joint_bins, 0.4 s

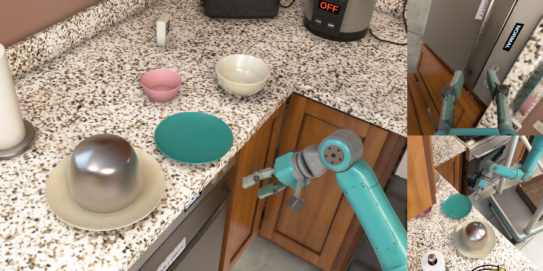R joints 3 -1 128 21 -90 49, 808 57 839, 57 33 -75, 49 59 64, 42. Camera 360 683 1654, 54 -53 -66, -66 -75 6

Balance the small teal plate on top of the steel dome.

121 125 142 119 160 178 80
